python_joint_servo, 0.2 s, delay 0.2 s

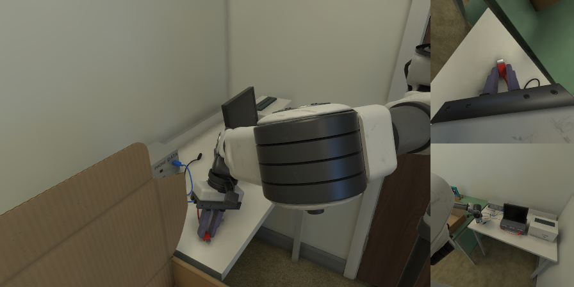R joints -59 101 113 128 -65 -78 153, 654 68 19, 22 31 -93, 70 61 37, 18. Torso joints 626. Base. Camera 456 534 520, 30 -83 -46, -95 -31 -4
arm.servo_j([-1.026, 1.766, 1.980, 2.237, -1.138, -1.356, 2.675])
arm.gripper.move(0.018)
torso.move(0.626)
base.move(0.000, 0.000, 0.000)

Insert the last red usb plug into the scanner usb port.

arm.servo_j([-1.025, 1.767, 1.978, 2.236, -1.141, -1.356, 2.676])
arm.gripper.move(0.013)
